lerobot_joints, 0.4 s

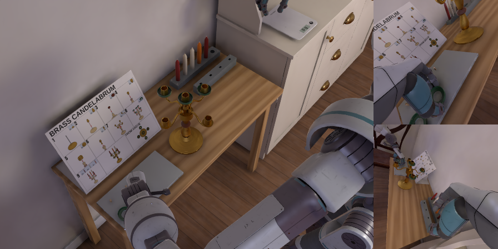R joints 110 77 -101 108 106 -53 -25, 613 -375 406, -1 0 -100, 64 77 -1, 37, tips 22 29 153, 30 87 155, 5 87 155. L joints 41 67 -62 93 74 -26 -9, 591 421 20, 0 -2 -100, -87 50 -1, 49, tips 21 -18 153, 30 -87 155, 6 -87 154. Torso joints 550. Base. Camera -68 888 1485, 41 -45 -79, -75 -67 -1
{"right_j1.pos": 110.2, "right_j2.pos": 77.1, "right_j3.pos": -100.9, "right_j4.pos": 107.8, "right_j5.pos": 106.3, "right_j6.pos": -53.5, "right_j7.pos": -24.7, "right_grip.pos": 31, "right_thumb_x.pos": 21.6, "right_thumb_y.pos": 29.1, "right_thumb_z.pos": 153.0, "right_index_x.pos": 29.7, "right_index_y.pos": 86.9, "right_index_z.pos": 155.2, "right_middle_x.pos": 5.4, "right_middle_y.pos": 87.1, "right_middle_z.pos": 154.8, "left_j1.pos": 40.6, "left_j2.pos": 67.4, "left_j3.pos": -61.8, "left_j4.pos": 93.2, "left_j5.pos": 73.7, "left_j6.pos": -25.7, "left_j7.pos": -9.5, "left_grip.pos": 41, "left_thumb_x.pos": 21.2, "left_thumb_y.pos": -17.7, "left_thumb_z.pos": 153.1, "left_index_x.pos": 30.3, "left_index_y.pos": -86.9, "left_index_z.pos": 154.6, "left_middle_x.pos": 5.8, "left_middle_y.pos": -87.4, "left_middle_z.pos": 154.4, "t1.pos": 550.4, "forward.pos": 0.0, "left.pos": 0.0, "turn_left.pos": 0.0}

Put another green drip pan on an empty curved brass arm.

{"right_j1.pos": 110.2, "right_j2.pos": 77.2, "right_j3.pos": -100.9, "right_j4.pos": 107.9, "right_j5.pos": 106.3, "right_j6.pos": -53.5, "right_j7.pos": -24.7, "right_grip.pos": 32, "right_thumb_x.pos": 21.4, "right_thumb_y.pos": 29.2, "right_thumb_z.pos": 153.0, "right_index_x.pos": 29.7, "right_index_y.pos": 86.9, "right_index_z.pos": 155.1, "right_middle_x.pos": 5.4, "right_middle_y.pos": 87.1, "right_middle_z.pos": 154.7, "left_j1.pos": 41.0, "left_j2.pos": 69.1, "left_j3.pos": -60.9, "left_j4.pos": 96.0, "left_j5.pos": 72.9, "left_j6.pos": -26.6, "left_j7.pos": -7.8, "left_grip.pos": 29, "left_thumb_x.pos": 22.1, "left_thumb_y.pos": -26.3, "left_thumb_z.pos": 152.2, "left_index_x.pos": 30.2, "left_index_y.pos": -83.2, "left_index_z.pos": 153.7, "left_middle_x.pos": 5.9, "left_middle_y.pos": -84.7, "left_middle_z.pos": 153.6, "t1.pos": 550.4, "forward.pos": 0.1, "left.pos": -0.1, "turn_left.pos": 0.0}
